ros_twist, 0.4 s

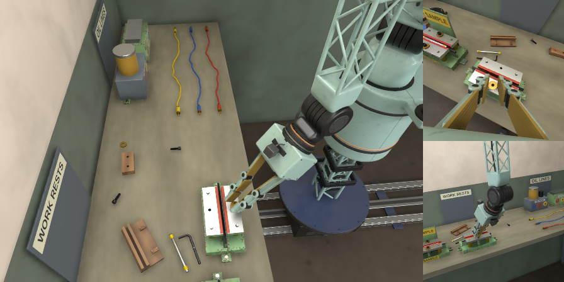R 607 392 109, 60 20 -78, 31 -95 0, 24. Base. Camera 718 784 849, -7 -64 -77, -100 10 0

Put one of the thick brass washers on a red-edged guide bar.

twist: {linear: {x: 0.002, y: 0.001, z: -0.022}, angular: {x: -0.02, y: 0.00, z: 0.00}}
gripper: {position: 0.019}
cmd_vel: {linear: {x: 0.000, y: 0.000}, angular: {z: 0.000}}
